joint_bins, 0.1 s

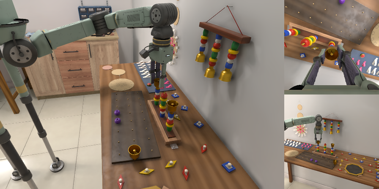R joints -27 101 80 86 80 100 100, 757 -159 142, 0 0 -100, -33 94 0, 33. Torso joints 528. Base. Camera 564 -737 468, 18 82 -54, 98 -21 1

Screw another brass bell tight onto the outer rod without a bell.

128 126 126 128 130 130 173 49 128 128 128 128
